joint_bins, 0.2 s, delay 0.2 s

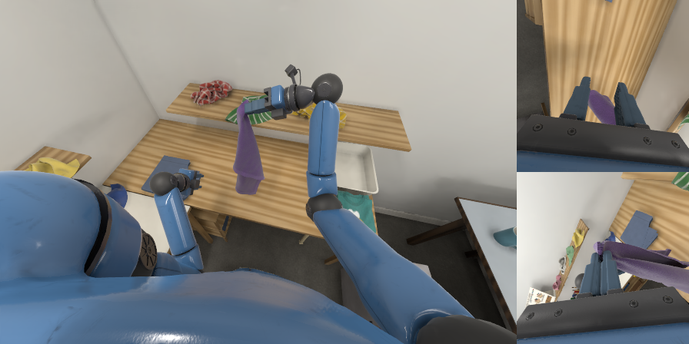R joints -20 45 100 59 -98 -160, 551 158 1384, 3 91 -41, 61 -34 -72, 5. L joints 35 -8 133 20 -95 -118, 430 368 1069, 57 -1 -82, 82 0 57, 38. Torso joints 801. Base. Camera 100 18 1716, 56 14 -82, 24 -97 0

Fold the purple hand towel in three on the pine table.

128 128 128 128 128 128 15 128 128 128 128 128 128 102 128 128 128 128
